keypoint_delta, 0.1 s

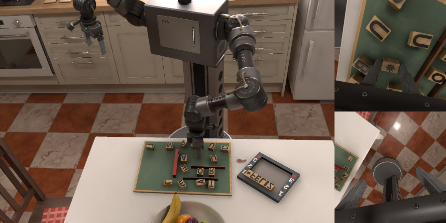R -407 808 1384, 0 100 0, -66 0 75, 110. L 19 1215 1070, 0 100 0, 2 0 -100, 41. Camera 1999, -7 66 74, 99 10 0

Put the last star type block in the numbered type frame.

L500500500500499510500499490
